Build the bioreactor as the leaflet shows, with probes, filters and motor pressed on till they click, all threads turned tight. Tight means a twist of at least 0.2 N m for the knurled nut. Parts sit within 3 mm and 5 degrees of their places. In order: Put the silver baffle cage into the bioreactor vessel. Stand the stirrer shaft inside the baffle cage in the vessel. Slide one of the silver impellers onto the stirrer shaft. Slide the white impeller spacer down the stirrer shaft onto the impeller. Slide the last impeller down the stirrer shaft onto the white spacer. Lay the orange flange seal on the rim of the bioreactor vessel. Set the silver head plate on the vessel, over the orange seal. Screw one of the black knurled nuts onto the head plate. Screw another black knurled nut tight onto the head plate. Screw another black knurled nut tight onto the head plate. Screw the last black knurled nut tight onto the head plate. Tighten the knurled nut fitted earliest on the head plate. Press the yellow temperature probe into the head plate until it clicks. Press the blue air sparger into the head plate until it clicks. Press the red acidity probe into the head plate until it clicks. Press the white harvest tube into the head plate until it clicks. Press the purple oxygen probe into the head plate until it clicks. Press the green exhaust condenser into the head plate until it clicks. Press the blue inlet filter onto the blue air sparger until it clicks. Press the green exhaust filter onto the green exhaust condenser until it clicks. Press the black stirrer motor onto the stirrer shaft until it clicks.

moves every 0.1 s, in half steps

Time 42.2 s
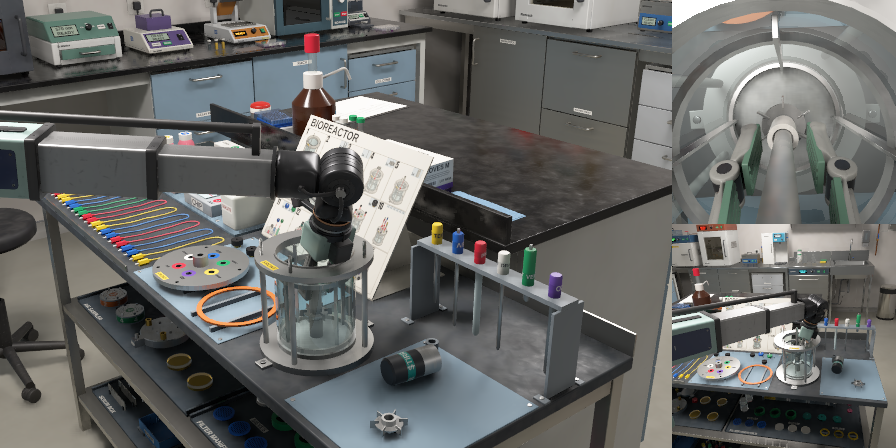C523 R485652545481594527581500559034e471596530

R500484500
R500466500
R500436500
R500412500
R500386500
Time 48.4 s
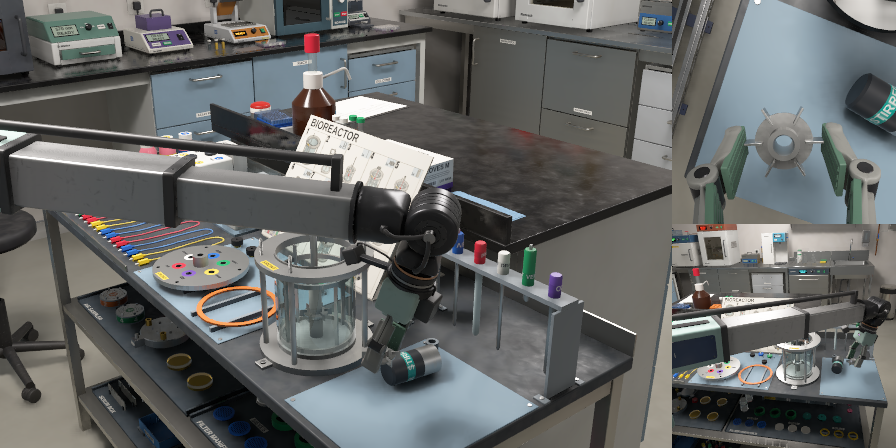C523 R509652491473595516552500586055e500594488

R469380577502526502500
R467384580500526502500
R467386582500526502500
R464390588500526500500
R463396592500526500500
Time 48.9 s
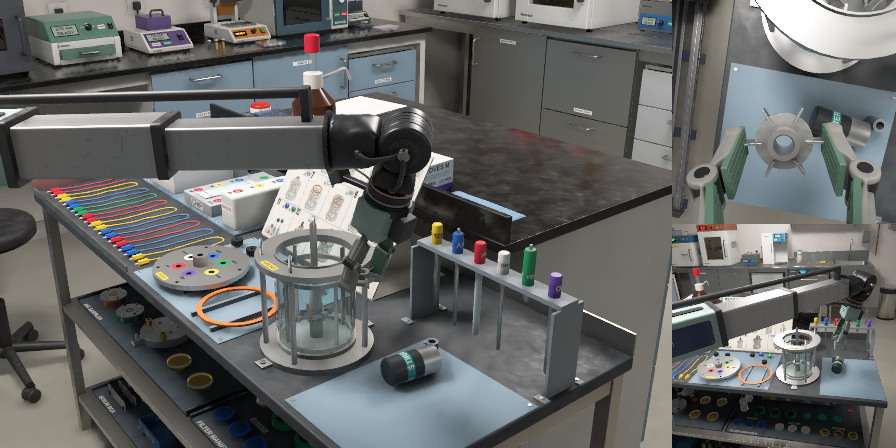C523 R503628507476595521566500575055e491573500

R458406601500526500500
R457422607500526500500
R455450608502522500500
R458476601502520500500
R467504580
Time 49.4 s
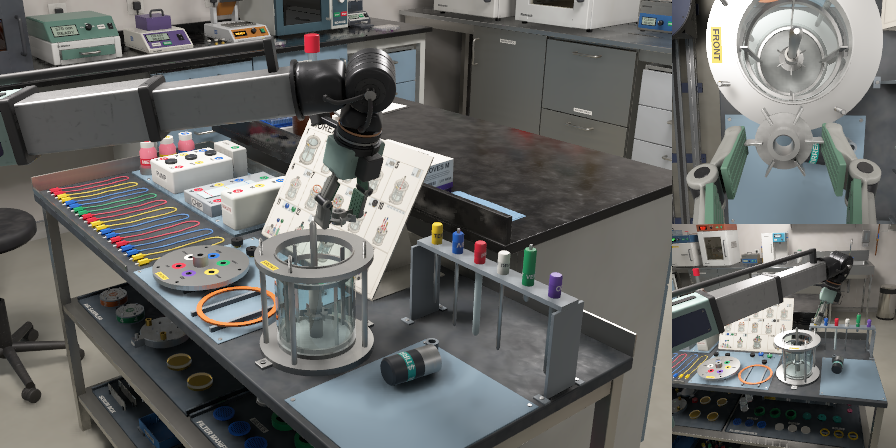C523 R494612529481595525579500561055e480561516

R478516556
R488516530
hold
hold
R500502500
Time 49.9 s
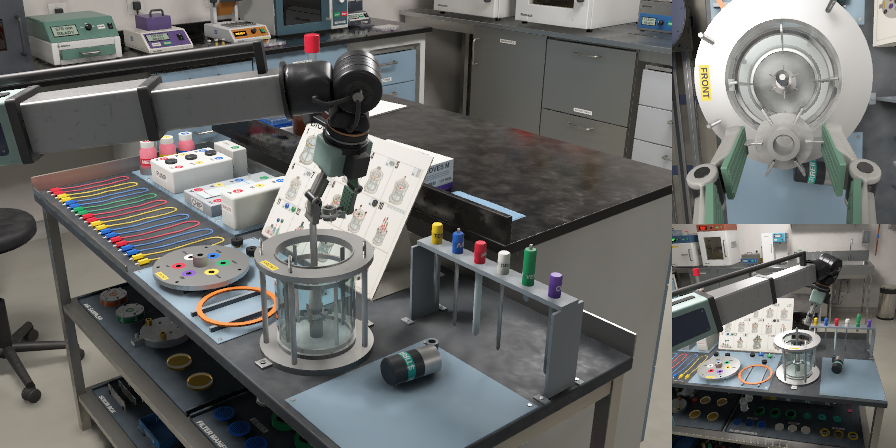C523 R491614536481595526581500559055e477563522

hold
hold
R492502511
R481504525
R470506541
R463510550
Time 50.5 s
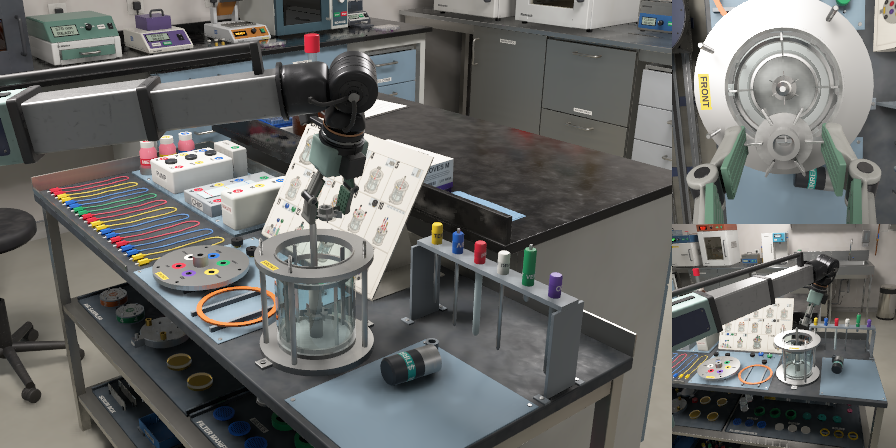C523 R489615539481595526581499559055e475564525

R466514545500500502500
R475520534
R487526520
R493532509
R499540504
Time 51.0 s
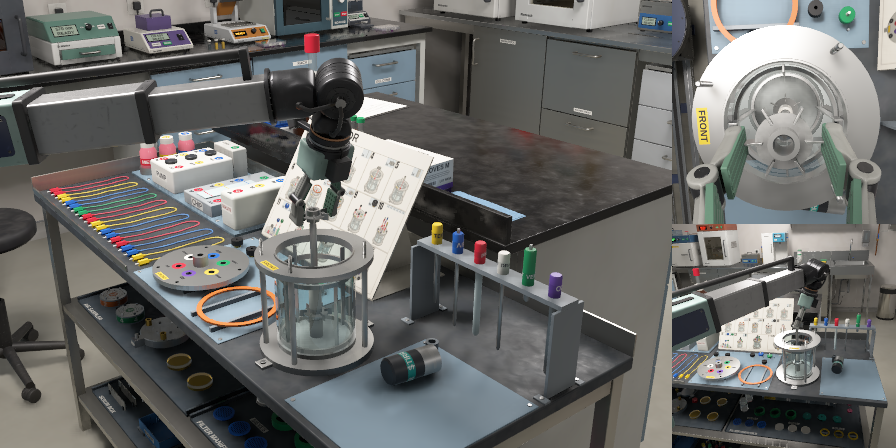C523 R484619546480594526581500559055e471567531

R500548500
R502550500
R502556500
R502548500
hold
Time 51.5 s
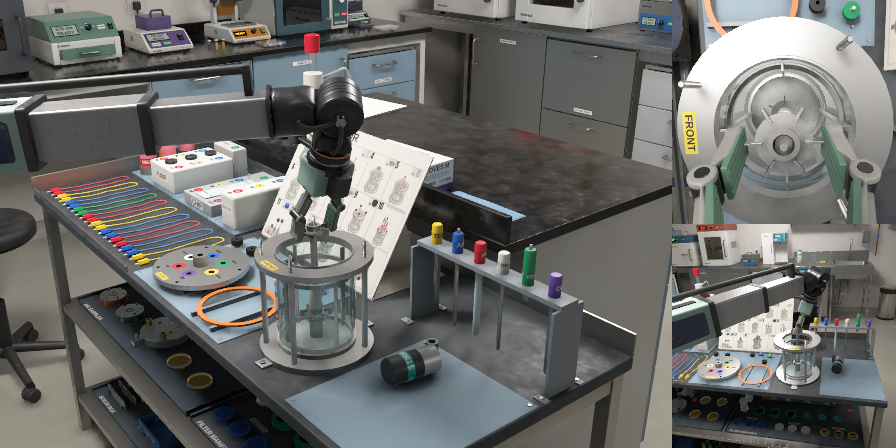C523 R484625546480594527581500559055e471574530

hold
hold
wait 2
R500508502
R500502502498500500511
R500500502
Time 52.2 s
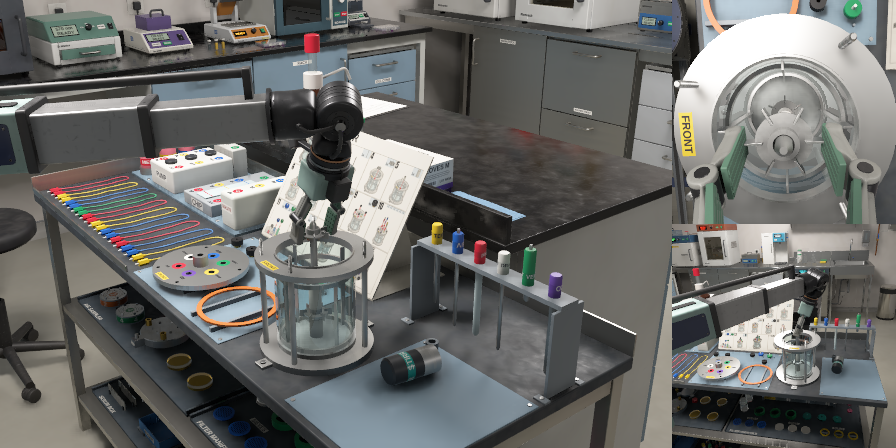C523 R484626546480594527581500559055e471574530

R500500500
hold
hold
hold
hold
hold
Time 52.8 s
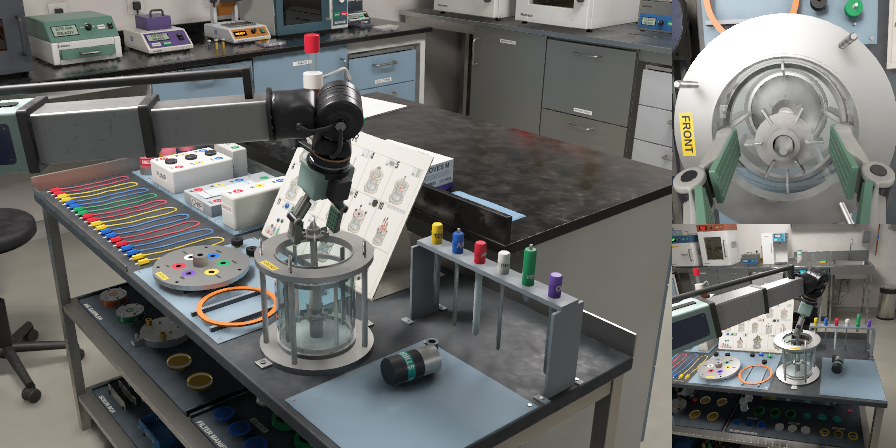C523 R484626546480595526581500559066e471574531

R502486500
R502474498
R504462497
R502462498
R502472500
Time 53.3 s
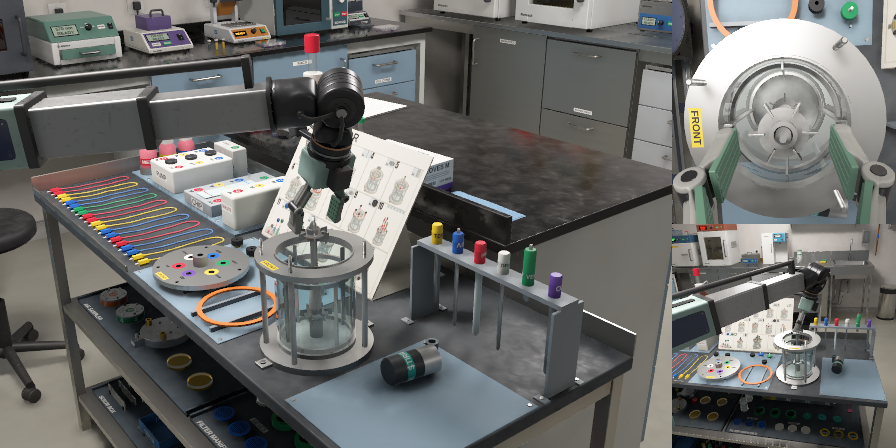C523 R485621545480595526581500559066e471570530

hold
hold
R500500500500500500460
R500500500500500500460
R500500500500500500460
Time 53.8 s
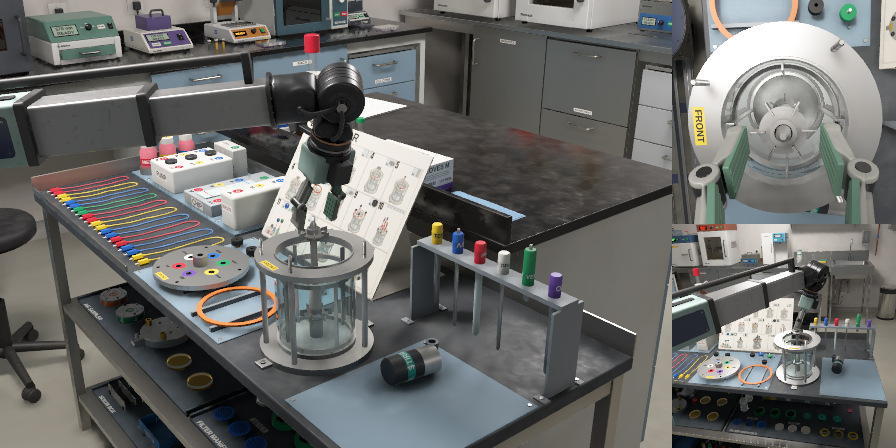C523 R485620545480595526581500559042e471568530

R500500500500500500461
hold
hold
R500502500
R500512500
R500524500
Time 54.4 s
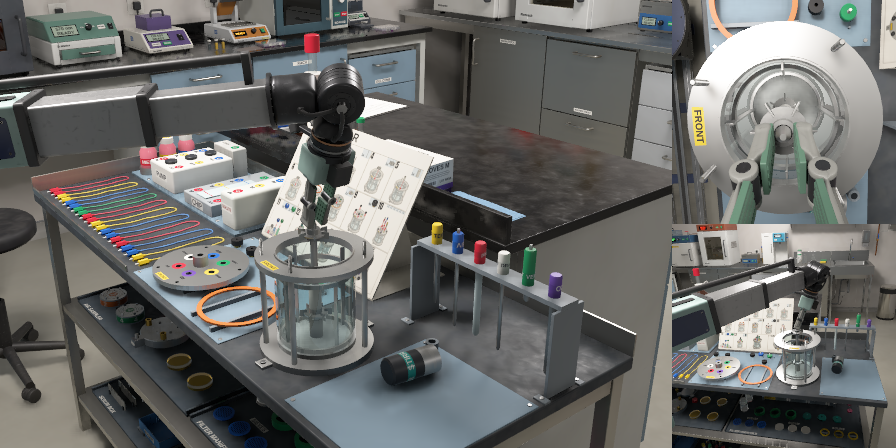C523 R485620545480595526581500559014e471569530

R500534500
R500542500
R500556500
R502576500
R502586502
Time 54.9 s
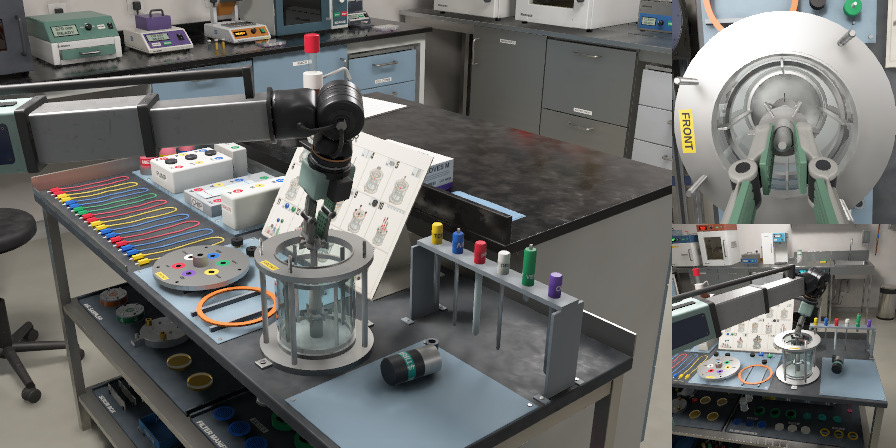C523 R485626545481594526581500559015e471574530

R500590500
R500586502
R500584502
R500574502
R500566502
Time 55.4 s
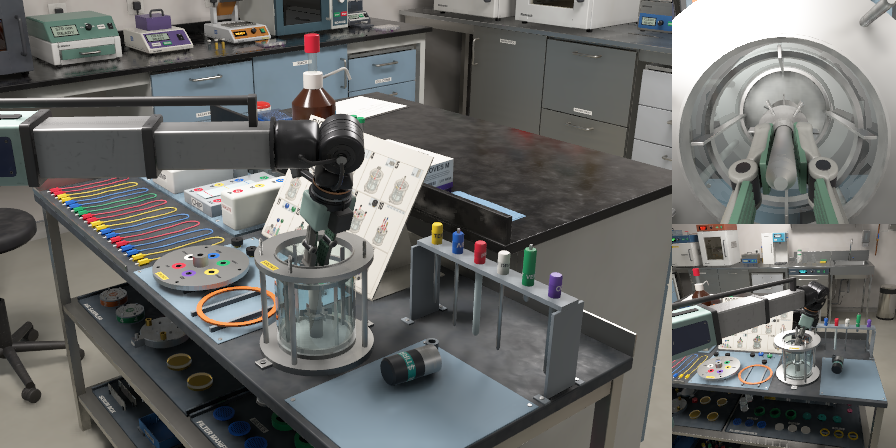C523 R485640545481594527581500559015e471585530

R500558502
R498552502
hold
R498530502
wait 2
R500512500
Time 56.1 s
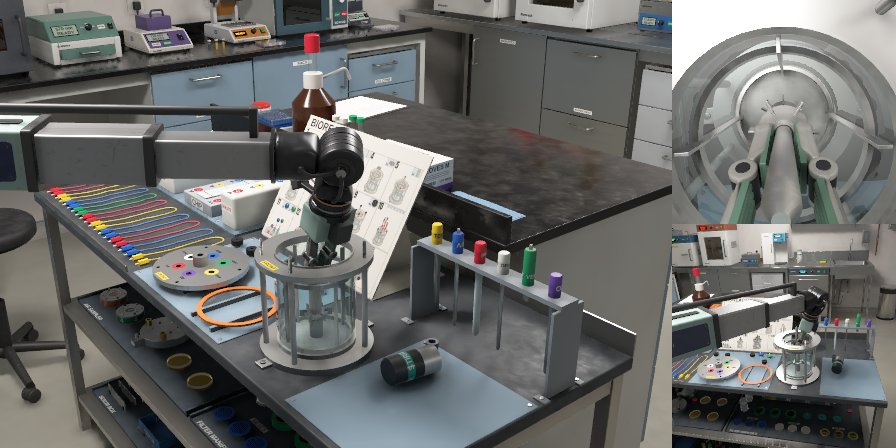C523 R485644545481594527581499559015e471590530

R500498500498500500513
R500494500
hold
hold
hold
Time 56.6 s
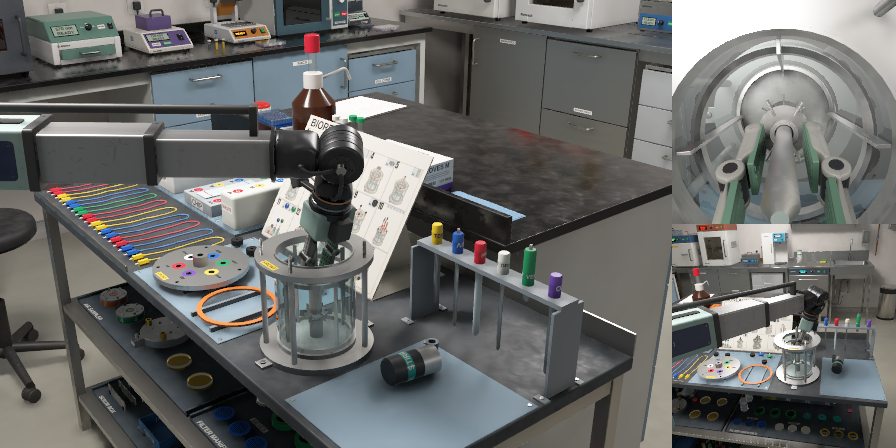C523 R485643545481595526581500559028e471589530

hold
R500484500
R500464500
R500434500
R500408500
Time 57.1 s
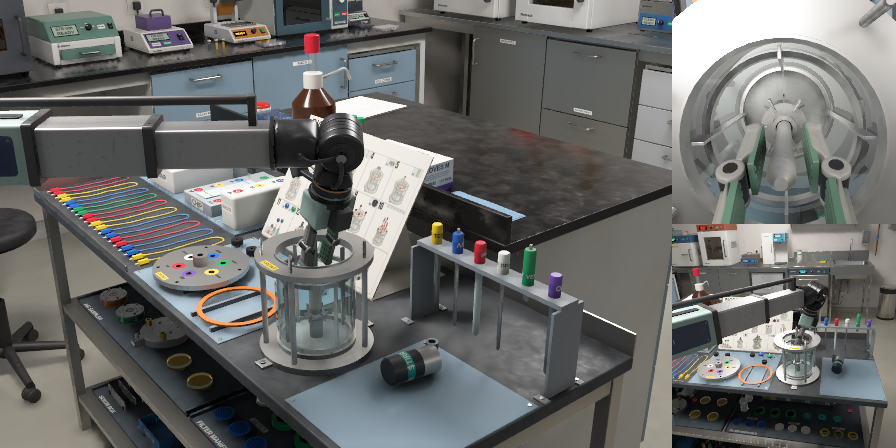C523 R485637545481595526581500559028e471585530

R500386500
R500374500
R494380503
R481394507498500500500
R448424520495496497500
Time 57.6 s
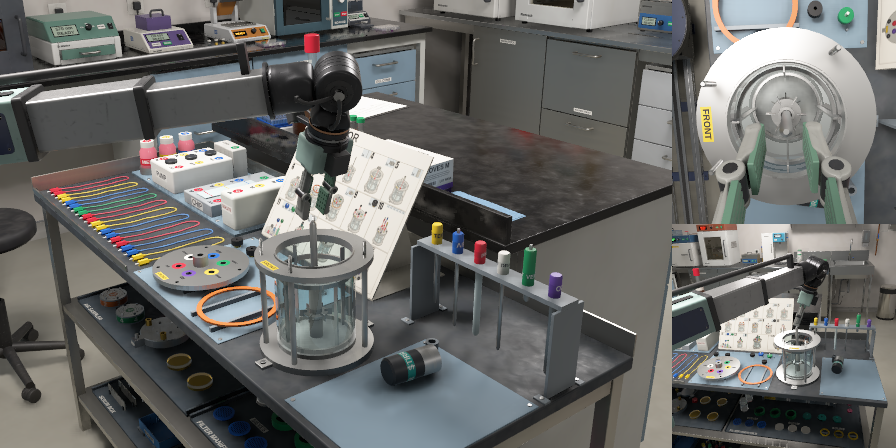C523 R484614546481595525581500559028e470565531

R416456531491494493500
R391500540489492492500
R383536541486492490500
R387570541486490490500
R394590538486490490503
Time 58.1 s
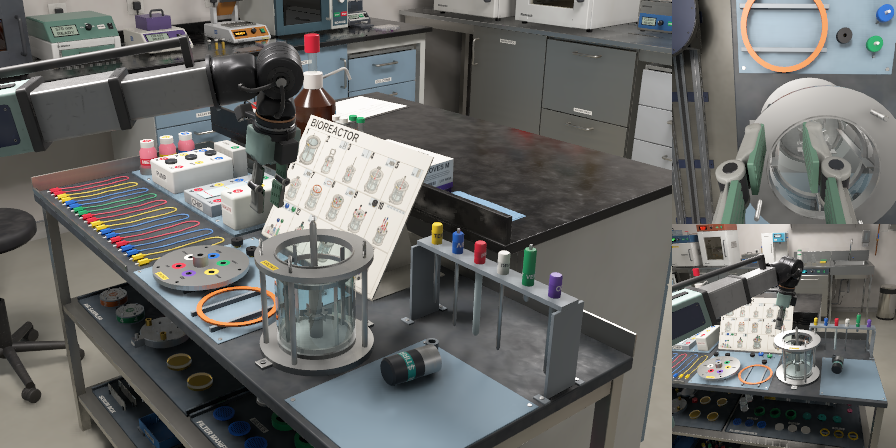C523 R463617553486598517577500563028e449563541

R402602537486490490500
R410610533488492488500
R416614531488492488500
R419618528488490488500
R425622525488490488500
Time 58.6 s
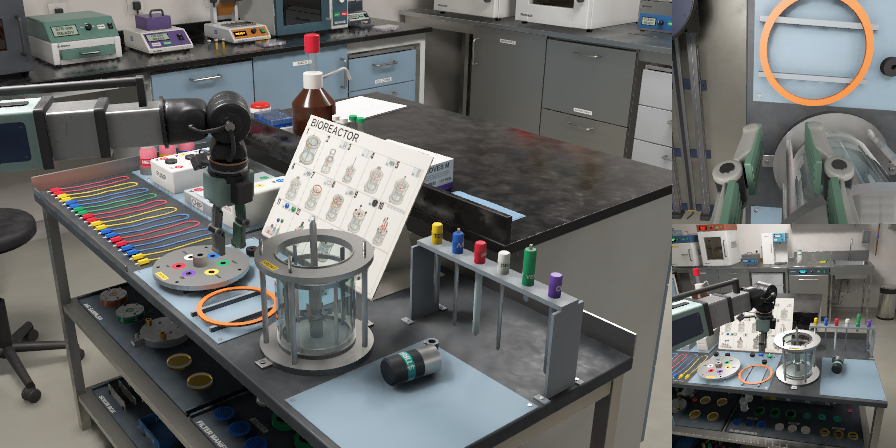C523 R445639560493600507573500568031e426581550

R431624524488490488500
R438620521488492490500
R448608520491494491500
R464588513
R477564507497498496500
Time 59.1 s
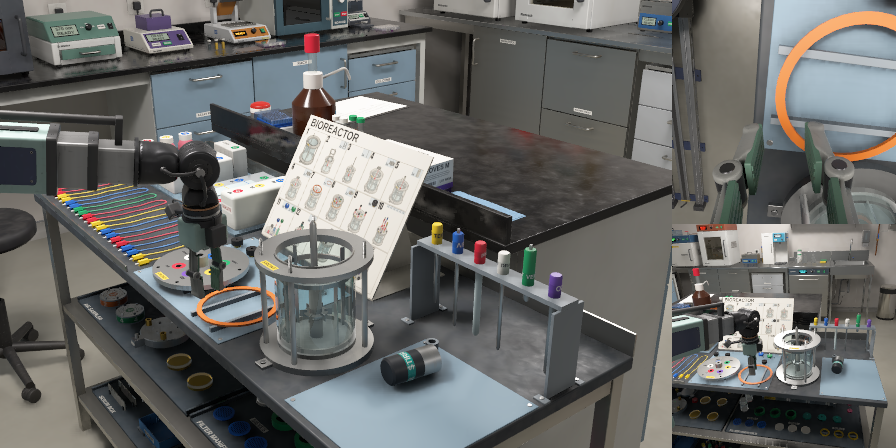C523 R435660563499600501570500571031e411599557

R488538504
hold
hold
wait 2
R500510500
R500524500
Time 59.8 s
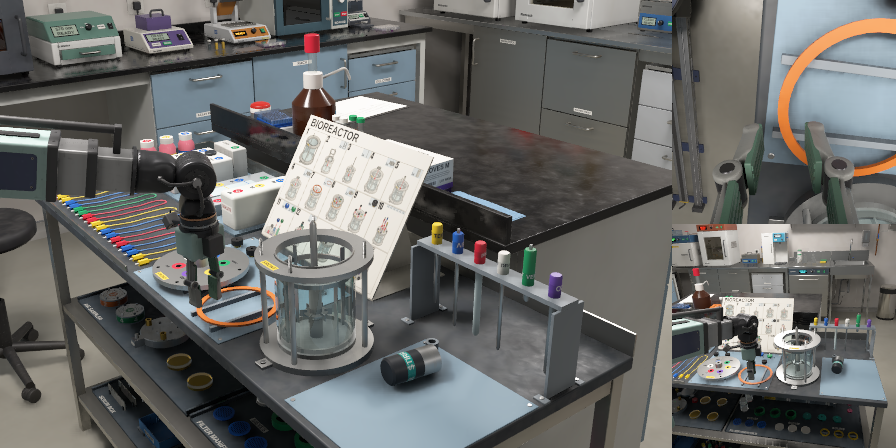C523 R433665564500600500570500572031e410603557

R500540498
R500550498
R500548498
R500538500
R500524500
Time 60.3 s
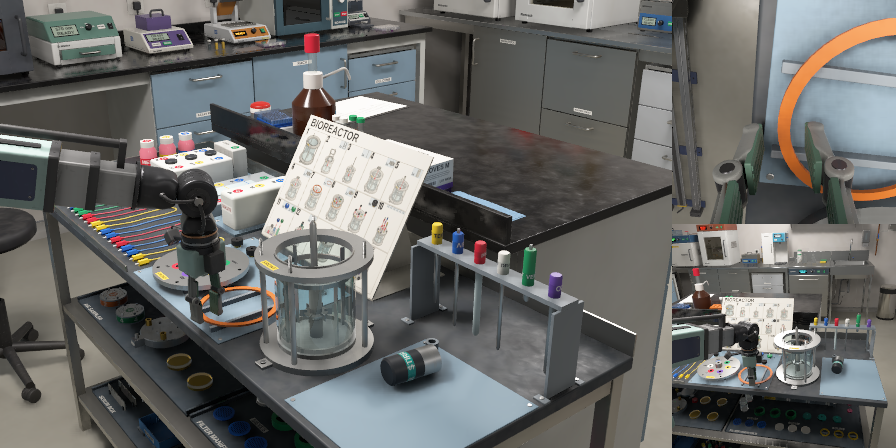C523 R433673564500600500570500572031e410610557

hold
hold
R500502500498500500469
hold
hold
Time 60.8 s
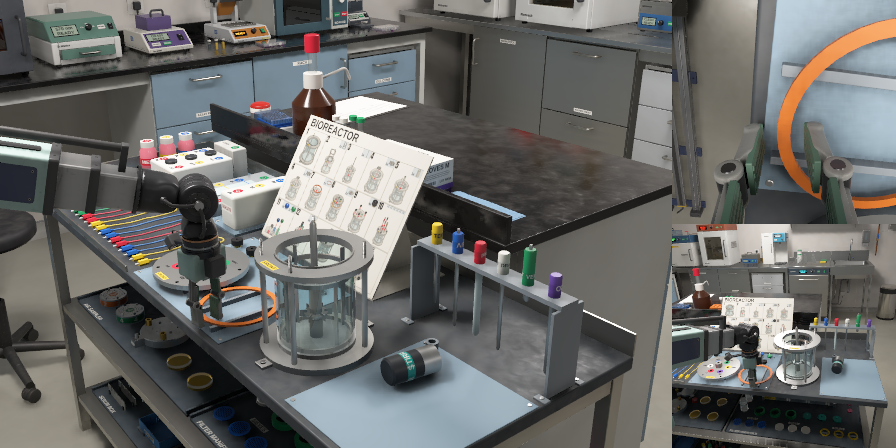C523 R433675564500600500570500572024e410612558

hold
hold
hold
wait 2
R500486500
R500468500
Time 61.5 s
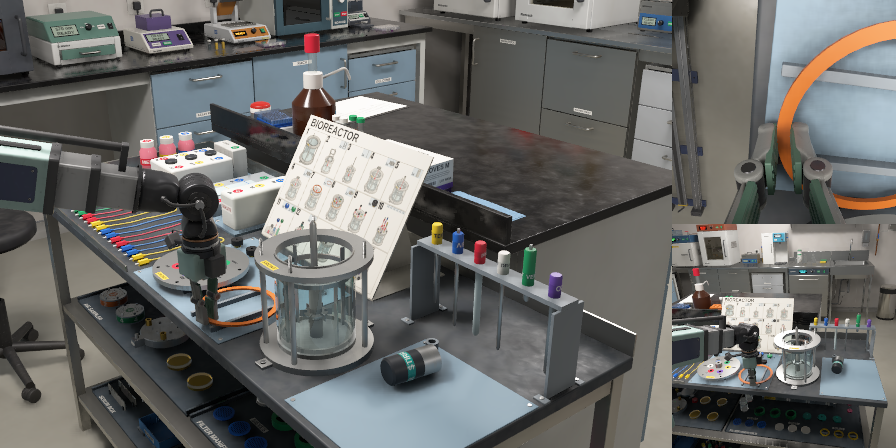C523 R434674564500600500570501572009e410611558

R500440500
R498416500
R496394503
R493378505
R493368507
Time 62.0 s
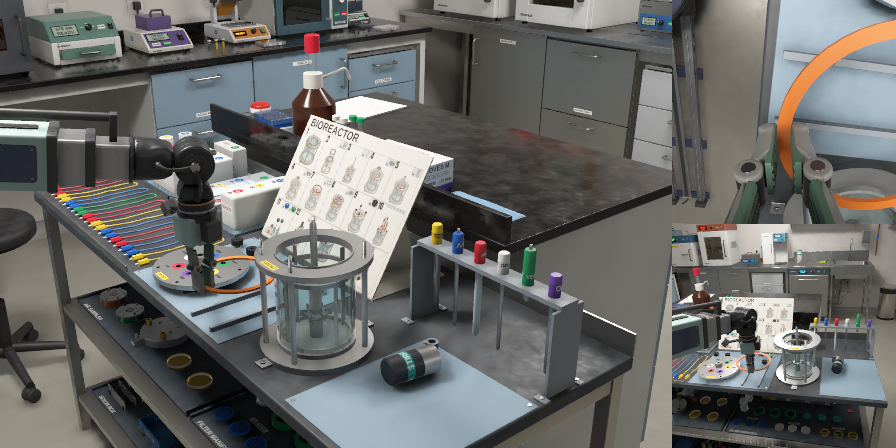C523 R433655564500600500570500572009e409598558

R495364505
R505364495
R520368483
R540378468
R558390453
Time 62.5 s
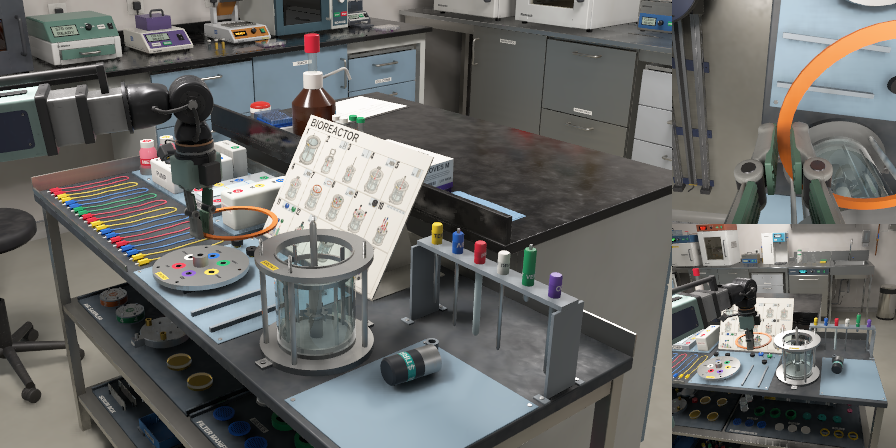C523 R436629562500600500570500572009e411576557

R574406441
R587422429
R596440421
R601456417
R603478416
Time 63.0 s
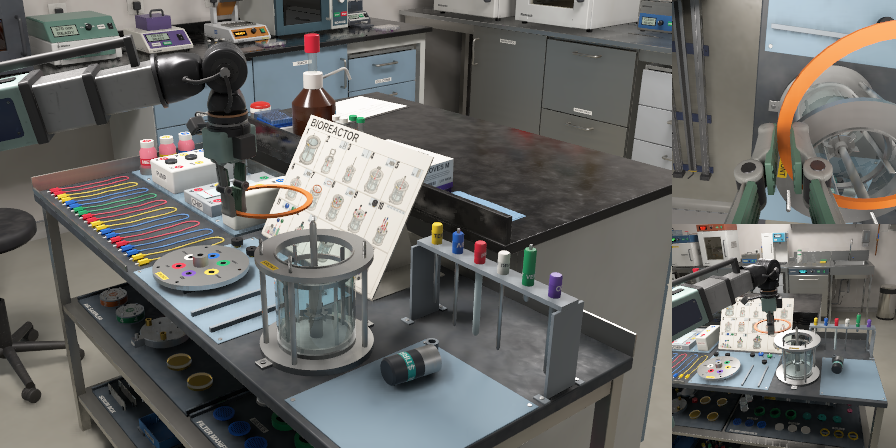C523 R451616549499600500570500572009e427563546

R603498416
R592522426
R578538438
R556544455
R536538470
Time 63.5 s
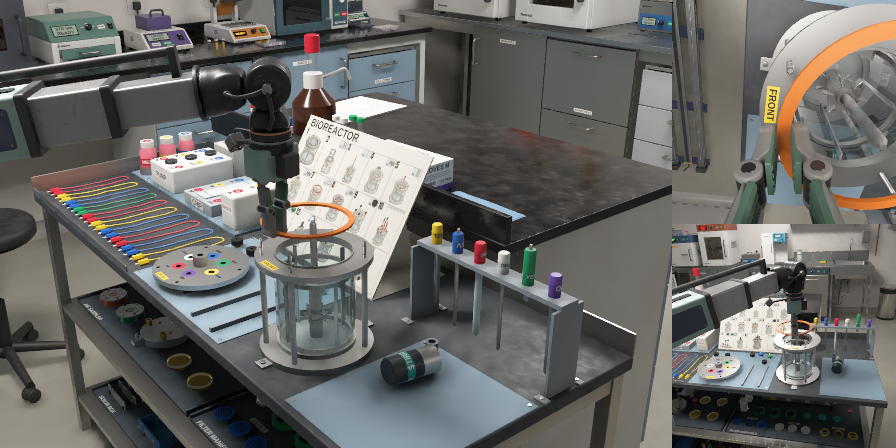C523 R470621534499600500570501572009e444566534

R520526485
hold
hold
hold
hold
R498512500
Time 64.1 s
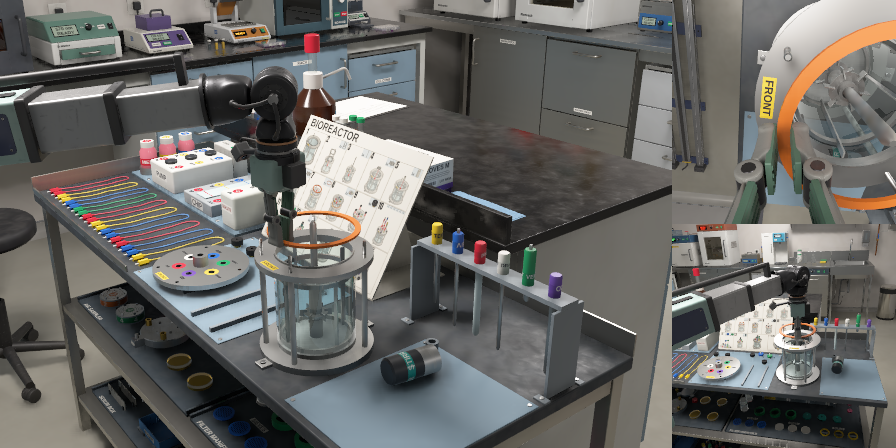C523 R471623533500600499570501572009e447569533

R496524503500498502500
R496536503
R498540502
R500540500
R500534500
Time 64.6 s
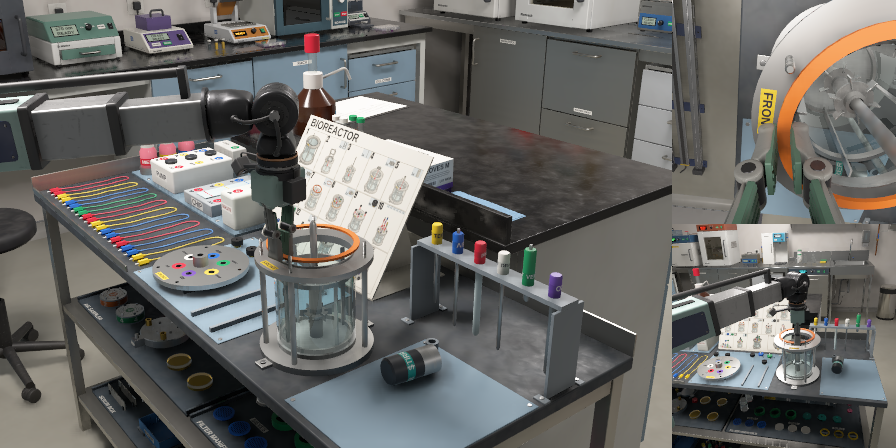C523 R471630533499600500569501572009e447574533

R500524500
hold
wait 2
R500502500500500500511
hold
hold
